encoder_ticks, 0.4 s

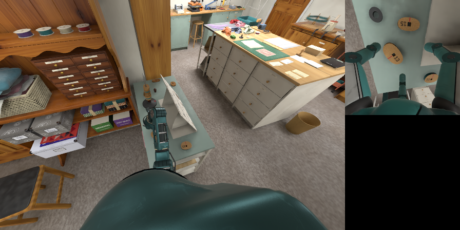R joints 17 20 102 30 -100 114, 520 -100 857, 10 -19 -98, -56 -82 10, 108, tips 0 -62 153, 54 31 152, -54 31 152. Torso joints 653. Base. Head -24 52. Camera 99 -31 1541, 56 -25 -79, -41 -91 0
2239,2281,3204,2388,915,3347,108,0,-62,153,54,31,152,-54,31,152,653,0,0,2048,1773,2641

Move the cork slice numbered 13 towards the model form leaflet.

2243,2276,3187,2392,925,3333,109,0,-62,153,54,31,152,-54,31,152,653,0,0,2048,1773,2641
